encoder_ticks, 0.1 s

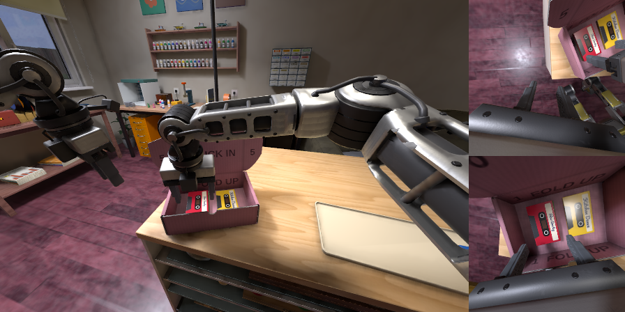R joints 109 6 -101 86 -81 80 78, 454 44 880, 19 1 -98, 1 -100 0, 75. L joints 105 52 -83 100 -79 97 11, 457 222 960, 13 -11 -99, -63 -77 0, 40. Torso joints 269. Base. Camera 130 -13 1169, 87 -13 -48, -15 -99 0
3286,2113,897,3027,1123,2959,2941,75,3245,2639,1106,3187,1152,3156,2173,40,269,0,0,2048

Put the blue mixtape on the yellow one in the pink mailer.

3317,2146,916,3061,1143,2984,2950,75,3245,2638,1106,3187,1152,3156,2174,40,268,0,0,2048
